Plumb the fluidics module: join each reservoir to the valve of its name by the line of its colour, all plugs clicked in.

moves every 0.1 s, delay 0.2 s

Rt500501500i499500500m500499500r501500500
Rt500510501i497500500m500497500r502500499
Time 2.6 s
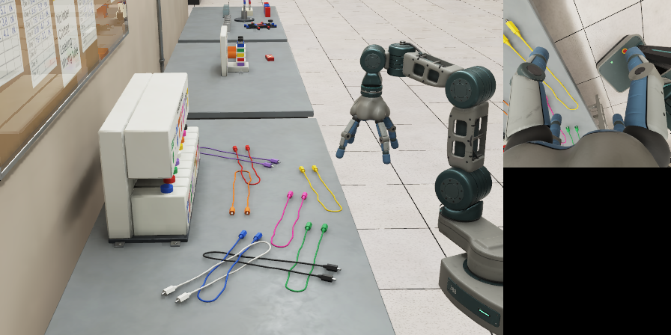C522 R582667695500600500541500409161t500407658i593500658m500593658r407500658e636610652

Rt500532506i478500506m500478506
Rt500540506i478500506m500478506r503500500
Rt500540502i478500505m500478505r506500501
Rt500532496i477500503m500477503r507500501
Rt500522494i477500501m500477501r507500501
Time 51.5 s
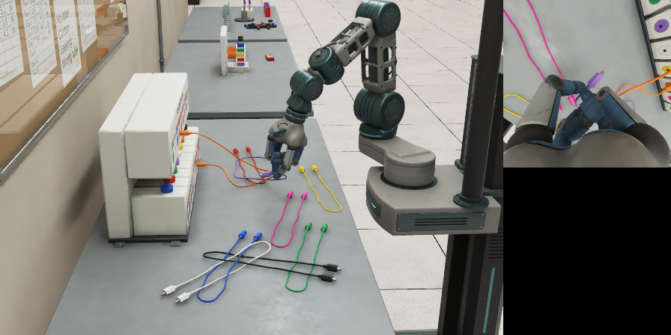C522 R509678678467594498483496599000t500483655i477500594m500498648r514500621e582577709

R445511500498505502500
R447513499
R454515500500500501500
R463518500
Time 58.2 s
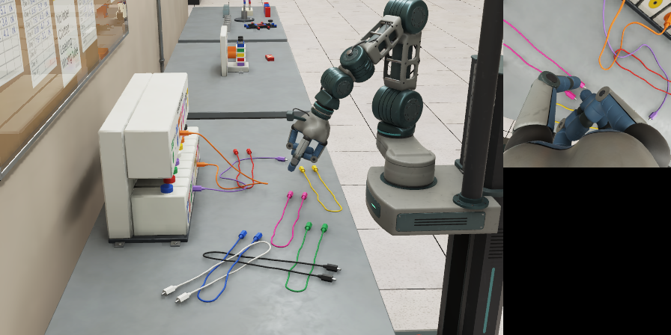C522 R529676694457590500529515594006t500471657i477500594m500496647r514500621e611576719

R499504553494514501500e510501493
R499504554494514501500e503501497
R498505554494514501500
R498505553494513501500
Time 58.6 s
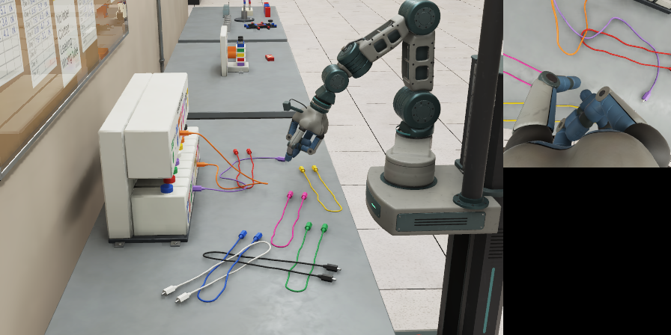C522 R529678717455589501548523585006t500471657i477500594m500496647r514500621e616576717

R498504553494513502500
R499504553494514502500
R500505553494514502500
R499505553494514502500
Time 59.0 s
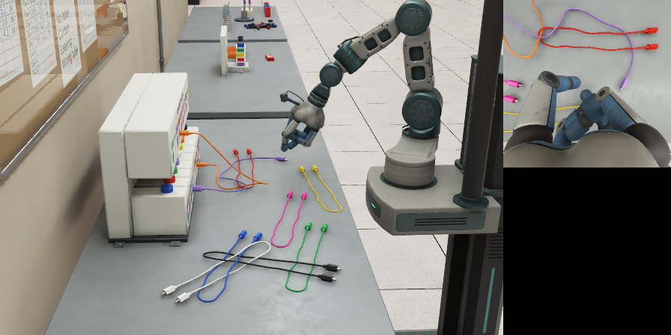C522 R529680740454589501563532571006t500471657i477500594m500496647r514500621e612577721

R497505553494514502500
R494504551494514501500
R482504544493516502500
R468503535492517502500
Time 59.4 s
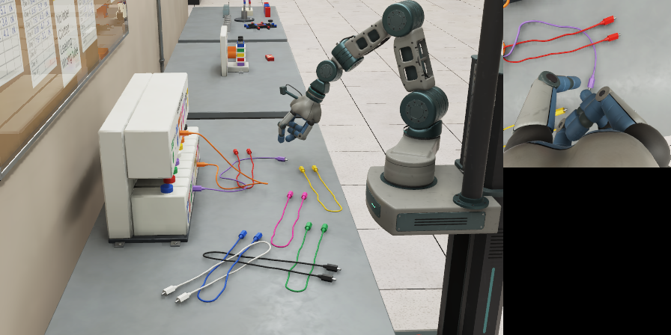C522 R527682763452588503575540553006t500471657i477500594m500496647r514500621e606580731

R456502520493516502500
R450502507494515502500e465513510
R454505499495512502500
R463508498496509502500
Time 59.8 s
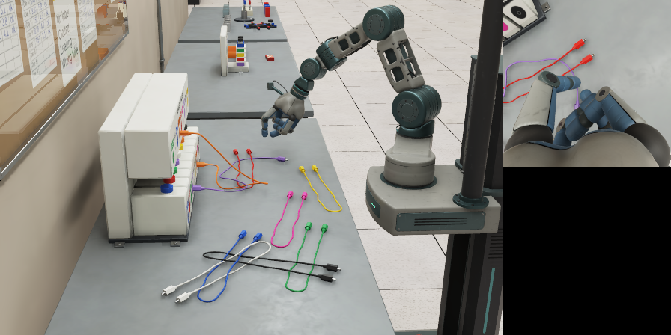C522 R510683774450587504584547528006t500471657i477500594m500496647r514500621e592585739

R478512498498506502500
R493513499
R500509498
R500504499
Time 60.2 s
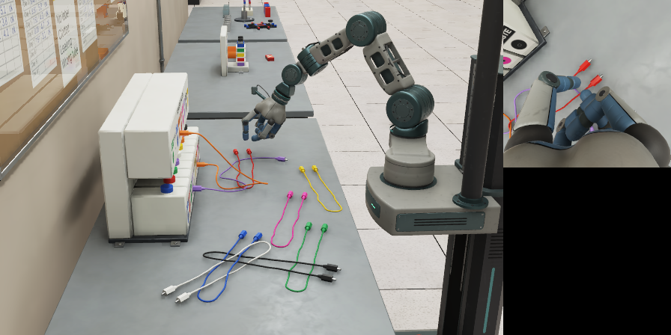C522 R500688774449586505585549518006t500471657i477500594m500496647r514500621e583589741

R500502499
hold
hold
hold
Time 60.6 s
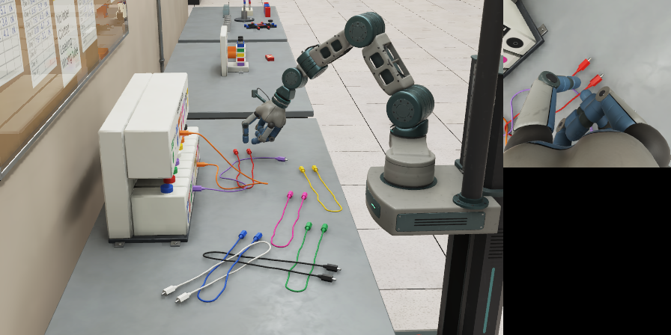C522 R500689773449586506585549519006t500471657i477500594m500496647r514500621e583589741

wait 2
R500505500i500500503r503500495
R499510499
R499516498500499500500
R499519498r503500495
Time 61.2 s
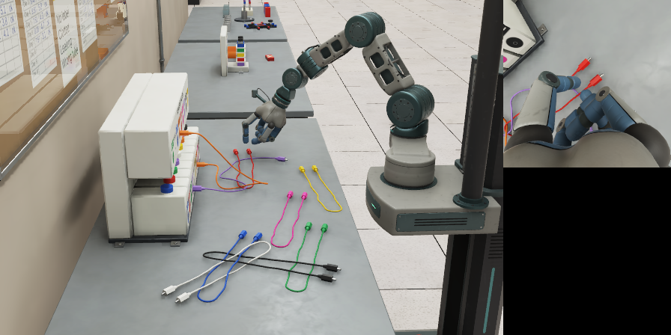C522 R500690773449586506585549519006t500471657i477500594m500496647r514500622e582590742

R500518499
R500514500
R500510500
R500506500
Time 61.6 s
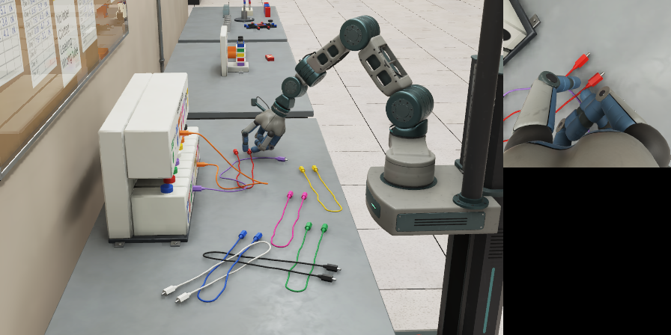C522 R500698773449586505585549519006t500471657i477500594m500496647r514500622e578593744

R500503500
hold
hold
Rt500504501
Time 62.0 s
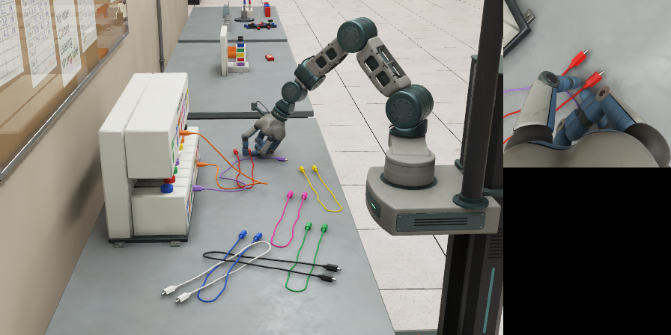C522 R500700773449586505585549519006t500471657i477500594m500496646r514500622e578594744

Rt500506500m500501501
Rt500511496
Rt500511496
Rt500510495m500502501
Rt500510495
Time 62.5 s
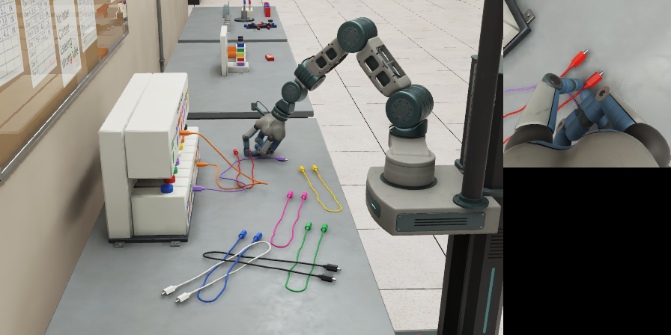C522 R500700773449586505585549519000t500479656i477500594m500496647r514500622e578594744

R501501500t500510495
Rm500500501
Rm500499501
Rm500498500
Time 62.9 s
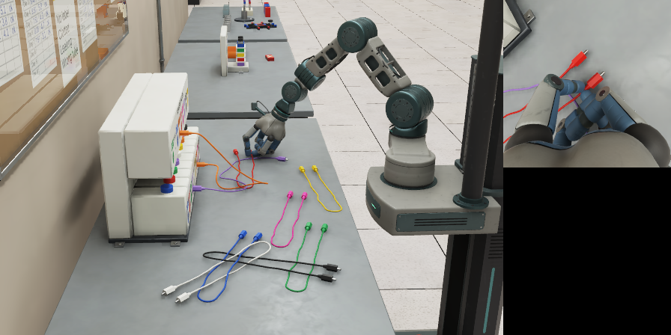C522 R500700773449586505585550519000t500482655i477500594m500497647r514500622e578594744

Rm500497500
hold
R500500500
R500496500500500499500
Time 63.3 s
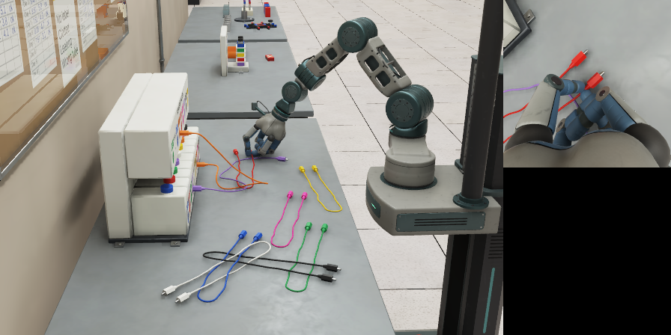C522 R500700773449586505585550519000t500481655i477500594m500496647r514500622e578594744

R499491499500499498500
R498486498501496494500m500500499
R498483497502494490500m500501500
R497483496503492488500t500510495m500502500
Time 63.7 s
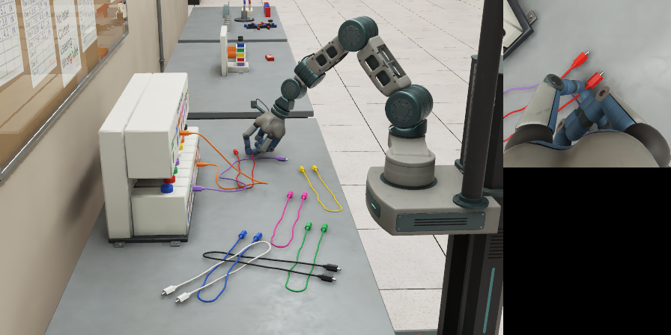C522 R500697772452588504586546522000t500481655i477500594m500496647r514500622e578592743

R497484494503491486500m500501500
R497485495502491486500m500499499
R496486495502491486500t500509495m500497499
R497489496501493489500
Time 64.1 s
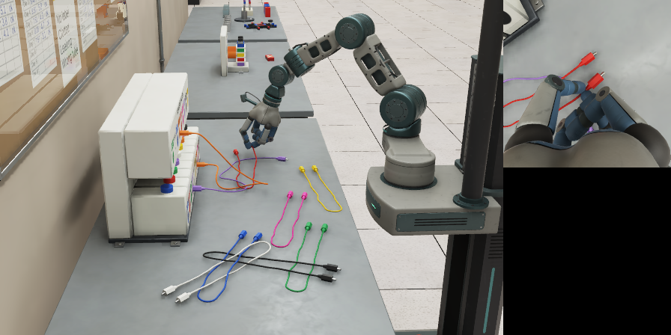C522 R499690770469595502590528534000t500483655i477500594m500498647r514500622e574590740

R498492497501495492500
hold
hold
R500500499
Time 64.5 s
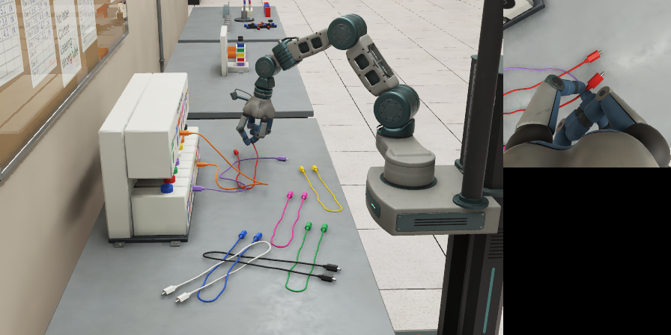C522 R499686769481598502589517542000t500483655i477500594m500498647r514500622e569590739

hold
hold
hold
R500496496500497500500i500500504m500497500r507500489
R500490490501495500500m500495499
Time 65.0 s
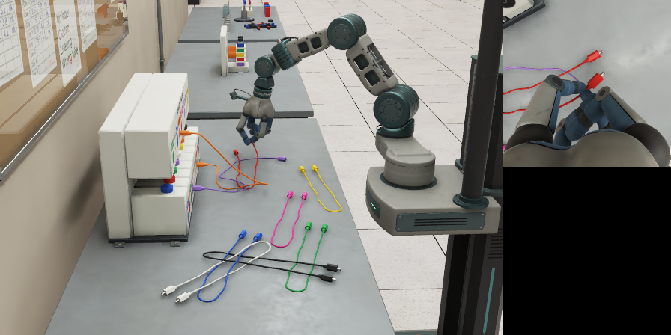C522 R499686769481598502589517542000t500483655i477500594m500498647r514500622e569590738

R500480480502491501500t500510495m500494499e511494490
R500472472502487502500r506500489
R501465466502484502500m500494498
R500463462503482502500m500494496
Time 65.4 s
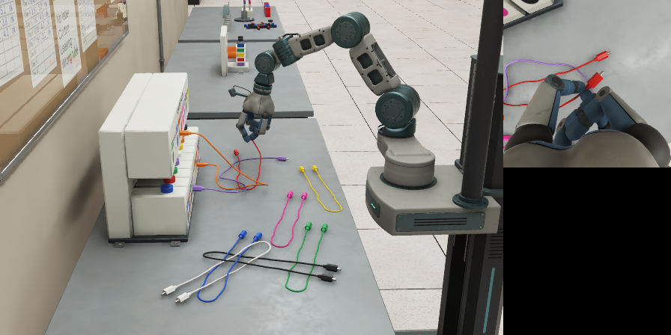C522 R499678761479598502583517553000t500482656i477500594m500496648r515500622e574587734

R500462460504482502500
R500462460504482502500
R497463459503481502500
R493466458503481502500
